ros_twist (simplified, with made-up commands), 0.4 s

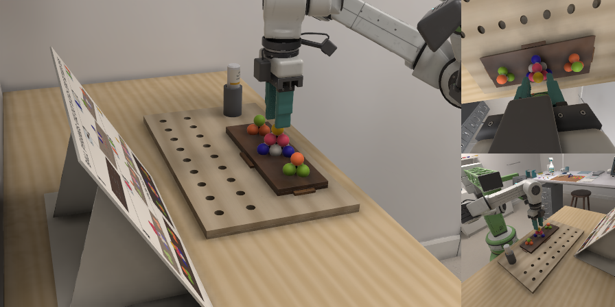R 755 98 101, 0 0 -100, 23 -97 0, 35. Camera 954 1120 532, -10 -89 -44, -99 10 1

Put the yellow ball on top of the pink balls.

twist: {linear: {x: 0.055, y: 0.013, z: 0.147}, angular: {x: 0.00, y: 0.00, z: 0.00}}
gripper: {position: 0.075}
